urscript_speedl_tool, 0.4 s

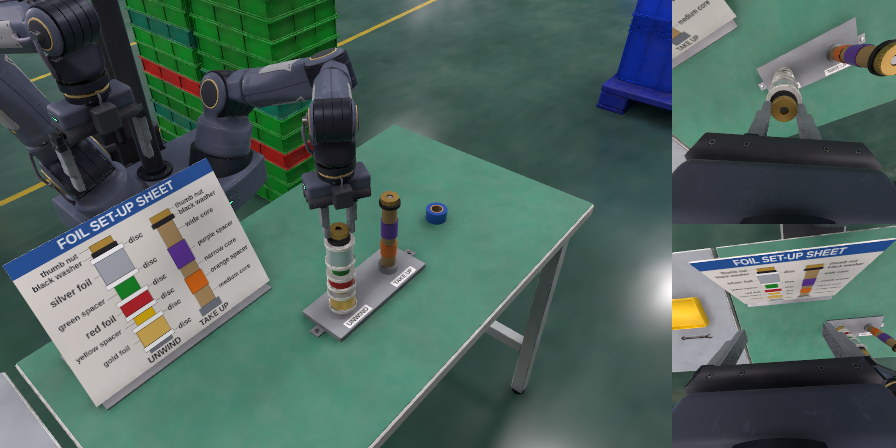R -371 485 749, 0 100 0, 68 0 73, 110. L -24 672 802, 0 100 0, 96 0 29, 36. Base. Camera 1699, -3 64 77, 100 4 0

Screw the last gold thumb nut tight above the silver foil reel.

speedl(in_tool([-0.001, 0.000, 0.000, 0.00, 0.00, 0.00]), a=5) # right
rq_move(0) # right
speedl(in_tool([-0.001, 0.000, 0.000, 0.00, 0.00, 0.00]), a=5) # left
rq_move(146) # left
set_base([0.000, 0.000, 0.000])
